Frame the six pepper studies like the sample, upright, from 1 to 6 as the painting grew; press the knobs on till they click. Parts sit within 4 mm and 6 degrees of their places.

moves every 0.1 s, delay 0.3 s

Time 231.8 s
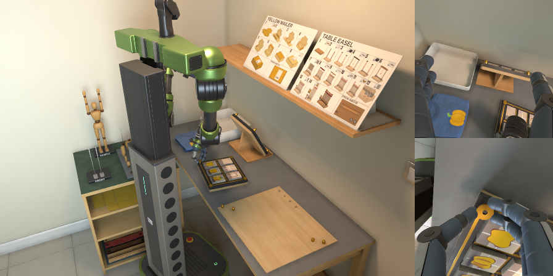C530 R477803701500600500569500573014t500484645i512514646m488515646e496720632 L486689758574555539553489416126t500575645i512426647m488426647e430727697

R500503498
hold
hold
hold
hold
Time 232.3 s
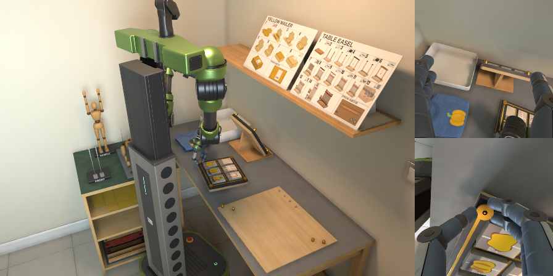C530 R477805701500600500569500573014t500484645i512513646m488515646e495719633 L486689758574555539553489416126t500575645i512426647m488426647e430727697

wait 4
Rt500503499i500497499m500497499
Rt500501500i500499500m500499500
Rt500499500i500502500m500502500
Rt500497500i500503500m500503500
Ri500503500m500503500
hold
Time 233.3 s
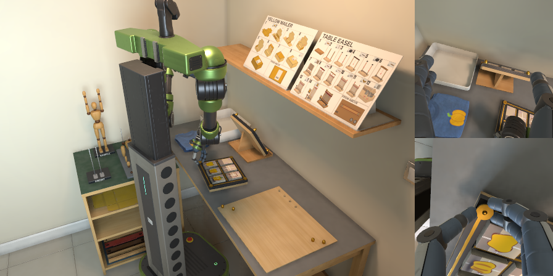C530 R477805701500600500569500573016t500482645i512514646m488516646e495719633 L486689758574555539553489416126t500575645i512426647m488426647e430727697

Ri500502500m500502500
Ri500502500
R500497498
R500493498t500501500
R500486498t500499500i500502500
R500480499i500502500
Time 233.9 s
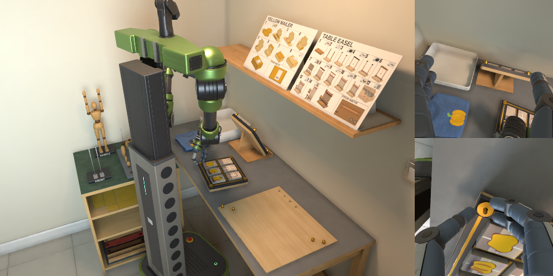C530 R477805701500600500569500573021t500480645i512517646m488519646e495720633 L486689758574555539553489416126t500575645i512426647m488426647e430727697

R507479493505498501500i500502500
R519483481514494502500
R536489464523490502500i500499500
R551493450528486501500t500503499i500497499m500498499
R562495441528485499500t500499500i500500501m500501500
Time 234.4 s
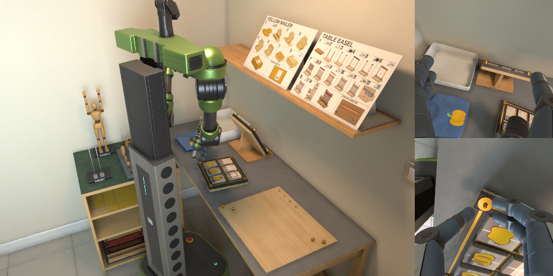C530 R478799701499600502568499573024t500479645i512520646m488520646e497723626 L486689758574555539553489416126t500575645i512426647m488426647e430727697

R567496438525486497500t500503500i500498500m500498500
R569497438520488495500t500505499i500496499m500496499
R570498439517491493500t500507498i500494498m500494499
R570499439514494492500t500499501i500500501m500501501
R569500438511498492500t500500501i500499500m500500501
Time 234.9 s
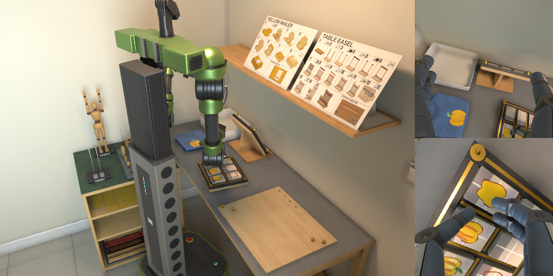C530 R499797683494593535555473579021t500481645i512518647m488519646e499730590 L486689757574555539552489416126t500575645i512426647m488426647e430727697

R568500437509501491500t500496502i500502501m500503501
R568500436507503490500t500499501m500500501
R566501435506505490500
R565501434504506489500
R563501433502506489500
